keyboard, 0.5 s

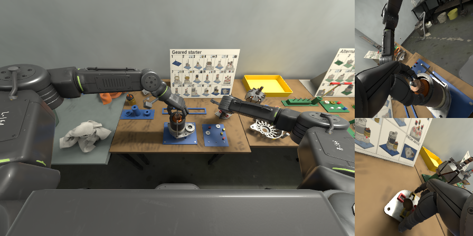R 300 608 441, 0 100 0, 74 0 67, 54, tips 12 -6 105, 13 85 105, 6 36 62, -8 34 55, -18 33 50. L -1 441 308, 1 100 0, -98 1 17, 38, tips 13 -14 104, 20 -65 105, 5 -65 105, -8 -35 53, -18 -34 47. Base. Head 0 56. Camera 624, 0 83 56, 100 0 0

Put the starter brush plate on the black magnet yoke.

L> r43 x1 thumb 0 -1 0 ring 0 1 2 little 0 0 1
